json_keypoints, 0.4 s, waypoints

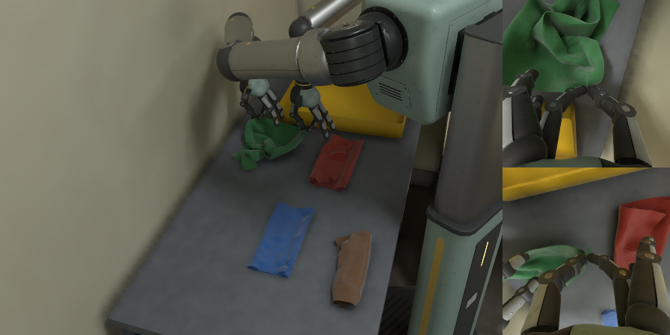R 459 -16 77, 1 0 -100, -92 -39 -1, 0, tips 0 -8 145, 23 85 142, 0 9 147, -23 78 145. L 606 59 92, 2 -3 -100, 89 45 1, 0, tips 0 11 146, 23 -77 145, 0 -6 148, -23 -78 145. Base. Camera -532 969 998, 63 -48 -61, -65 -76 -7
{"right": {"points": [458.5, -15.3, 197.1, 468.6, -11.7, 77.2, 450.2, -19.5, 77.1], "thumb": [0.0, -7.7, 145.3], "index": [23.0, 85.5, 142.2], "middle": [0.0, 9.0, 147.2], "ring": [-23.0, 77.8, 145.0]}, "left": {"points": [603.5, 62.2, 211.5, 615.3, 63.3, 91.6, 597.4, 54.3, 91.5], "thumb": [0.0, 11.1, 145.8], "index": [23.0, -77.1, 144.7], "middle": [0.0, -5.7, 147.8], "ring": [-23.0, -78.1, 145.2]}, "base": [0.0, 0.0, 0.000]}

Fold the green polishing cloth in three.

{"right": {"points": [464.0, 4.0, 234.7, 477.5, 3.6, 115.0, 461.1, -7.9, 114.9], "thumb": [0.0, 10.2, 136.3], "index": [23.0, 88.3, 140.5], "middle": [0.0, -18.9, 132.2], "ring": [-23.0, 77.9, 144.9]}, "left": {"points": [590.6, 109.2, 247.5, 605.6, 106.9, 128.1, 590.0, 94.4, 128.0], "thumb": [0.0, -8.9, 135.8], "index": [23.0, -77.2, 144.6], "middle": [0.0, 23.2, 130.7], "ring": [-23.0, -78.4, 145.2]}}
